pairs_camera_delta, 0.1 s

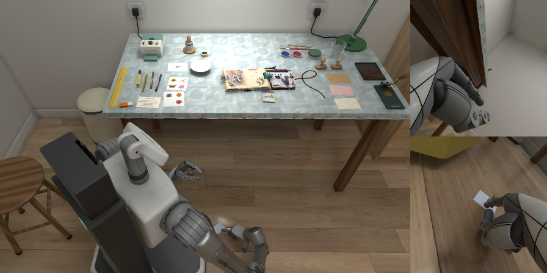R 172 594 1690, 0 67 74, -72 -52 47, 0, tips 29 90 95, 28 140 120, 6 47 80, -11 44 71. L -34 181 1378, 86 30 -42, -41 89 -20, 2, tips 16 -37 134, 17 -64 136, 7 -47 80, -11 -44 71. Camera 1666, 0 -67 -75

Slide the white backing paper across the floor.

R: position x=+0 y=+1 z=+1 rotation rx=+0.0 ry=+0.0 rz=-0.2 thumb thumb_x=+0 thumb_y=+1 thumb_z=-1 index index_x=+0 index_y=+0 index_z=+0 middle middle_x=+1 middle_y=+0 middle_z=+0 ring ring_x=+0 ring_y=+0 ring_z=-1 | L: position x=+0 y=+0 z=+0 rotation rx=+0.0 ry=+0.0 rz=+0.0 grip=+1 thumb thumb_x=+0 thumb_y=+0 thumb_z=+0 index index_x=+0 index_y=+0 index_z=+0 middle middle_x=+0 middle_y=+0 middle_z=+0 ring ring_x=+0 ring_y=+0 ring_z=+0
